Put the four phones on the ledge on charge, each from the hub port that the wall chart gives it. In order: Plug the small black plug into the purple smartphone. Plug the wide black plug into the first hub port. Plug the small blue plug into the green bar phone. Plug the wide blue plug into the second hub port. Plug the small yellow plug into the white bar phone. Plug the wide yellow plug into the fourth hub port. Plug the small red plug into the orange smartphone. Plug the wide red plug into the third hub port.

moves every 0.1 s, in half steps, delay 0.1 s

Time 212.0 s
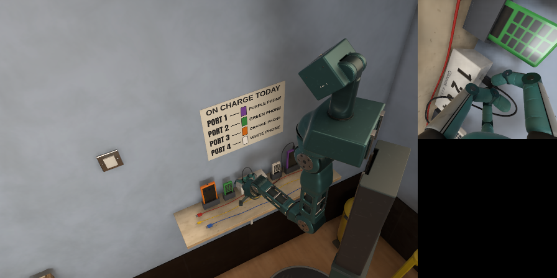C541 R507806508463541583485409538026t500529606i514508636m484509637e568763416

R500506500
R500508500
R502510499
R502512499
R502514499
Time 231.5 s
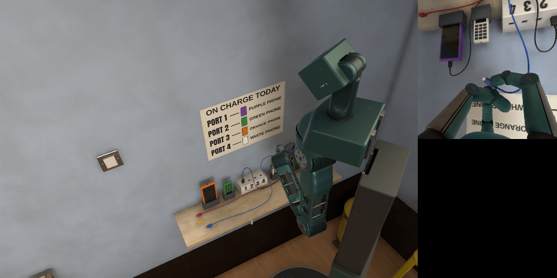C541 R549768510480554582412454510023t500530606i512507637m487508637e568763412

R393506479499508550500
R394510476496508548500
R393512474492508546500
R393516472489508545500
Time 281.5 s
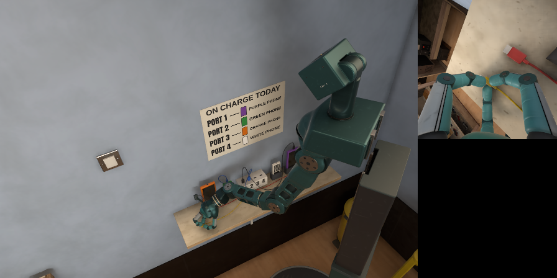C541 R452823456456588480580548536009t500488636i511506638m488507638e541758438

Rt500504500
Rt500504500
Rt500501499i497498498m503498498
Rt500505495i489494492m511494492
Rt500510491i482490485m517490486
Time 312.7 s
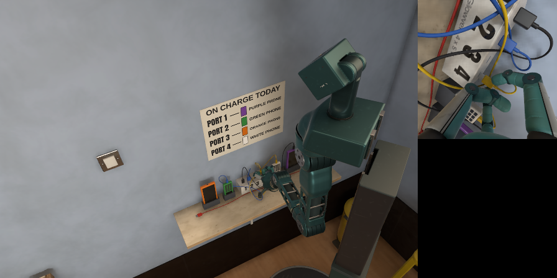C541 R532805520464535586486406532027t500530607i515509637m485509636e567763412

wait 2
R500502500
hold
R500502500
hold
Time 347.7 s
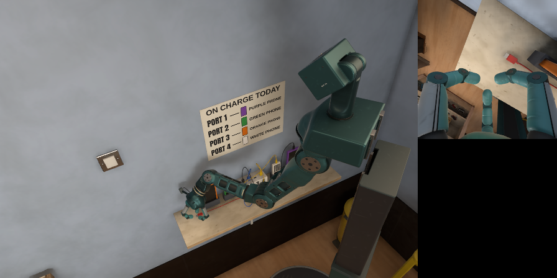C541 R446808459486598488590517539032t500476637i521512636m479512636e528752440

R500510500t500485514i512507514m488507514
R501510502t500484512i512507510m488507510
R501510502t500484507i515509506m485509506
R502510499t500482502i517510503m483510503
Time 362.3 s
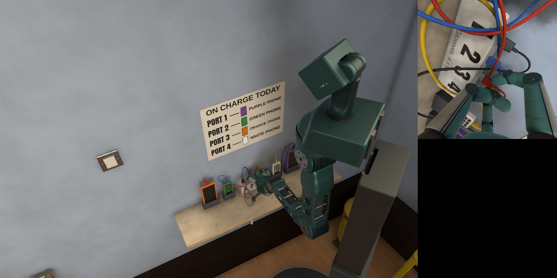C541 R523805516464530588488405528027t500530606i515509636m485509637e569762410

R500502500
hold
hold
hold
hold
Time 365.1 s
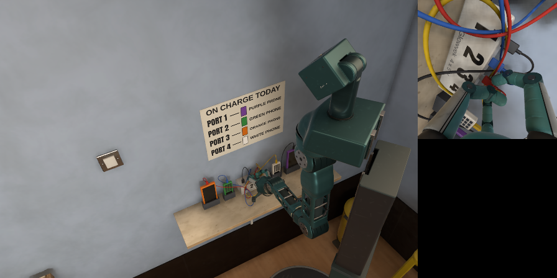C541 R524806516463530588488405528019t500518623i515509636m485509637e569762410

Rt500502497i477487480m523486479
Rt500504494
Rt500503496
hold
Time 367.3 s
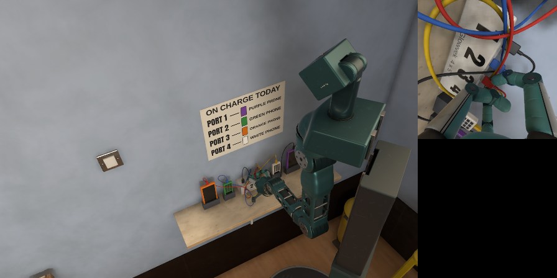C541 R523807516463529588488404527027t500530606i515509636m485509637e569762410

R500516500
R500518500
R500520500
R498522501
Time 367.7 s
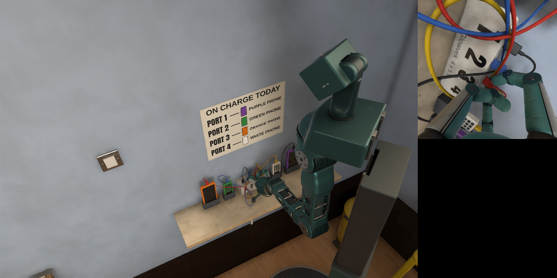C541 R523807516463529588489404526026t500530607i515509636m485509637e568762411

hold
hold
hold
hold
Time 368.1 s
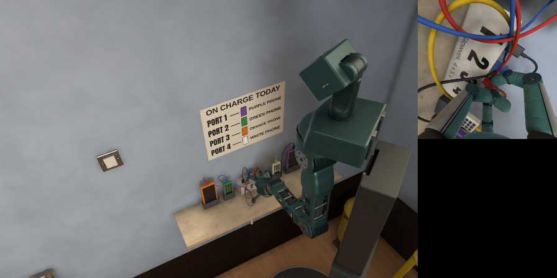C541 R523808516463529588488404526026t500530606i515509636m485509637e568762411

hold
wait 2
R500508500t500476522i496498501m504498500
R500504500t500454530i501501501m499501500
R499502503t500453523i505503500m495503499
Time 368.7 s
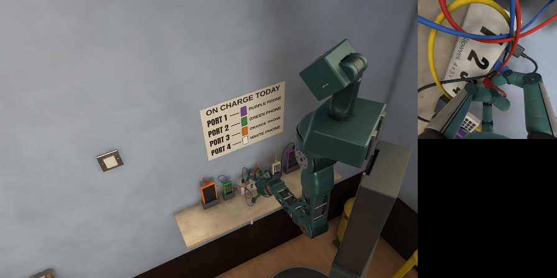C541 R523808516463529588488404527023t500525613i515509637m485509637e568762411

Rt500458519i507504499m494503498
Rt500463516i505503500
Rt500464516i502501500m499501500
Rt500475511
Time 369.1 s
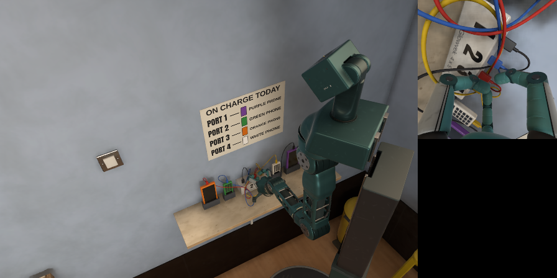C541 R524805515463530588488405528016t500496625i520511637m480511636e569762410

Rt500478512
R493512512t500478514
R501512497t500477515
R509508480t500477516
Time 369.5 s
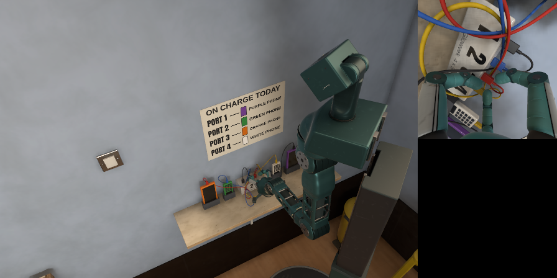C541 R524806515464531588488405528027t500481627i521512637m480512636e569762410

R507482478504500502500t500475516
R503446486513500506500t500480512
R493408504521500510500t500510498
R488396515524500511500t500520493
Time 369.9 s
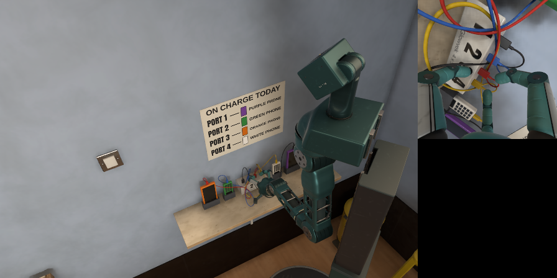C541 R525802511463528589489404525045t500455645i521512637m480512636e572761404

R484394523522500512500t500519492
R484406520515500509500
R489450505493498500500
R498500487469498489500
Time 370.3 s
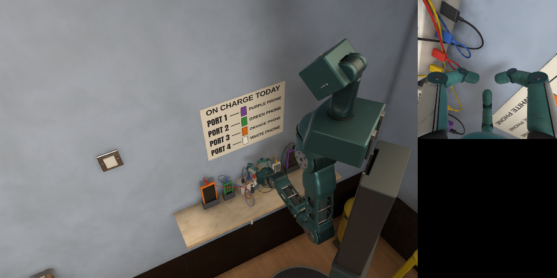C541 R523780515462512592496401511031t500476637i521512637m480512636e572761404

R510540467459498484500
R519564456457498482500
R524576453459498481500
R525576455461498480500
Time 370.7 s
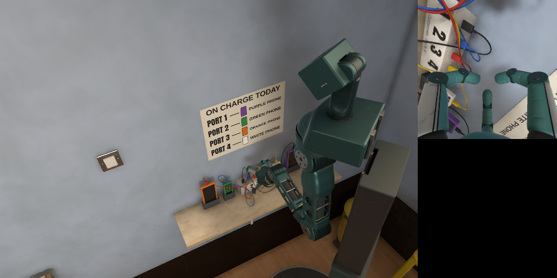C541 R524786509463539584487408536030t500477637i521512637m480512636e570762408

R526568459465498482500
R526560464470498484500
R523546469475500488500
R519532474479500490500
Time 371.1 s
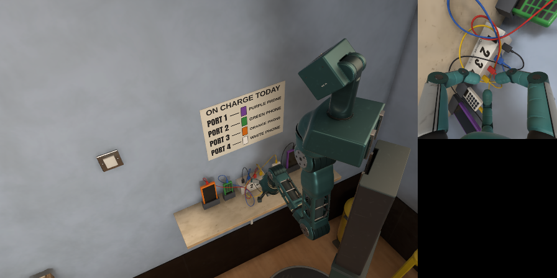C541 R530801500468563571475422557030t500477637i521512637m480512636e569762409

R510508486488500493500
R504490495
R500488500
hold
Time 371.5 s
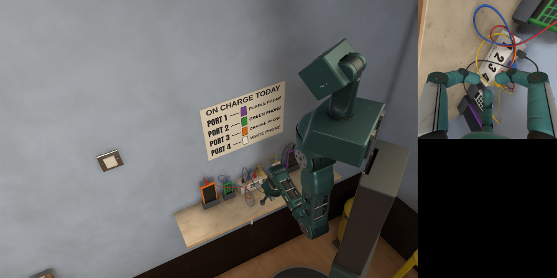C541 R532805496472571565471429564030t500477637i521512637m480512636e569762409

hold
hold
R501486497501500502500t500493500i505503500m494503501
R501472494504500502500t500489503i510506504m490506505
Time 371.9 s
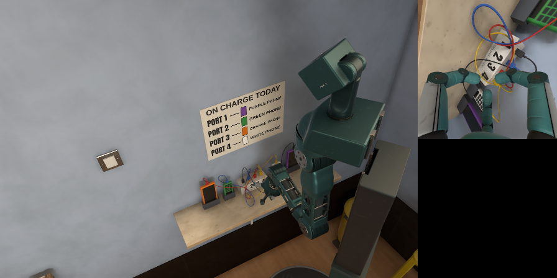C541 R533804496472571565471429564030t500477637i521512637m480512636e569762410

R503460491506500501500t500487508i514508511m486508511
R507452488507500503500t500486514i515509514m488507513
R506446487507500503500t500484512i515509511m485508510
R506446487507500503500t500487506i511506505m488507505
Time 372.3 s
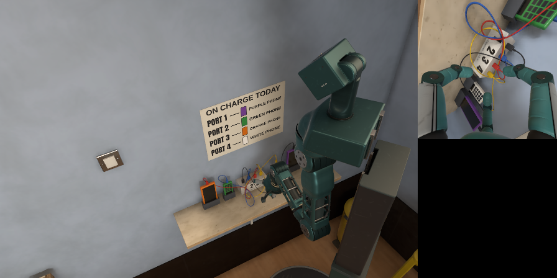C541 R533794494470567568472426562067t500459648i538522650m464521649e570762408

R505454490507500503500m492505502
R503466493
R501482497t500497500
hold
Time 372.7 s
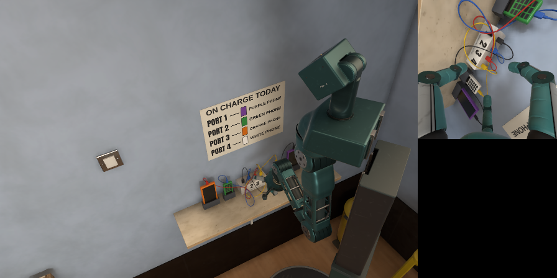C541 R534785492469565570473424559088t500449652i546526652m454526652e570762406

hold
hold
hold
hold
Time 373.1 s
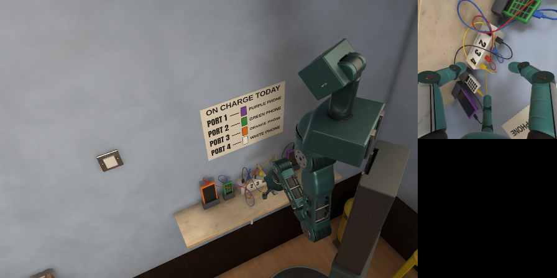C541 R534785492469565570473424559089t500447652i546526652m454527652e570762406

hold
hold
hold
hold
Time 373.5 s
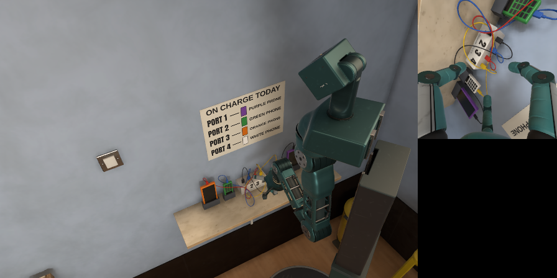C541 R534785492469565570473424559089t500447652i546526652m454527652e570762406

done
